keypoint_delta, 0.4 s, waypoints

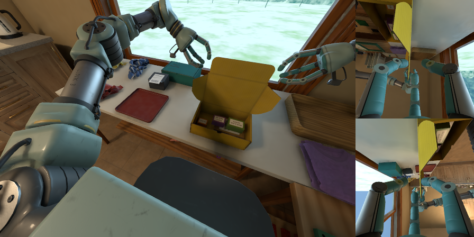R 404 231 424, -70 64 32, -67 -42 -61, 34, tips 0 -25 147, 22 13 147, -21 12 146. L 115 231 543, 72 64 -26, -5 43 90, 34, tips 0 25 147, 21 -13 146, -22 -12 146. Base. Head 23 49. Camera 521, 0 75 66, 100 0 0

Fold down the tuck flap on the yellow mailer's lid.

R498489497499499502490469530t500500500i500501500m500500500 L500488497502499500527470514t500500500i500500500m500500500 B500500500 E500500
